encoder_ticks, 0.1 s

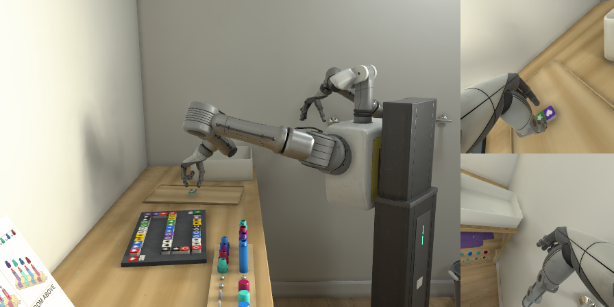R joints 42 83 -2 123 82 -97 44, 547 -424 1061, 0 0 -100, 100 0 0, 104, tips 9 -10 133, 25 112 135, 7 113 135, -11 113 131. L joints 97 63 -105 116 60 -76 117, 678 262 851, 0 0 -100, -81 -59 0, 19, tips 14 -25 134, 17 -76 135, 7 -47 80, -11 -43 71. Torso joints 552. Base. Camera -694 1424 1349, 69 -70 -20, -72 -70 -2
2528,2987,2026,3443,2978,940,2550,104,9,-10,133,25,112,135,7,113,135,-11,113,131,3157,2770,853,3368,2729,1181,3374,19,14,-25,134,17,-76,135,7,-47,80,-11,-43,71,552,0,0,2048

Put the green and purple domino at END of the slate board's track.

2528,2987,2025,3442,2977,940,2549,104,9,-10,133,25,112,135,7,113,135,-11,113,131,3151,2767,852,3368,2722,1182,3378,20,14,-25,134,16,-75,135,7,-47,80,-11,-44,70,552,0,0,2048
